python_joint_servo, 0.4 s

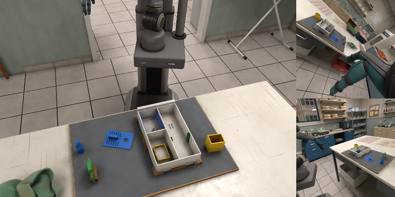R joints 24 -9 -34 85 26 82 -57, 296 -254 1148, 0 0 -100, 100 0 0, 81, tips 13 -10 103, 18 89 104, 3 90 105. Torso joints 452. Base. Camera 1237 49 1592, -69 -4 -72, -7 100 1
arm.servo_j([0.418, -0.154, -0.590, 1.484, 0.458, 1.432, -0.999])
arm.gripper.move(0.081)
arm.move_thumb(0.013, -0.010, 0.103)
arm.move_index(0.018, 0.089, 0.104)
arm.move_middle(0.003, 0.090, 0.105)
torso.move(0.452)
base.move(0.000, 0.000, 0.000)

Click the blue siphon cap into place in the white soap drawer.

arm.servo_j([0.417, -0.153, -0.589, 1.483, 0.457, 1.432, -0.998])
base.move(0.081, -0.016, 0.093)
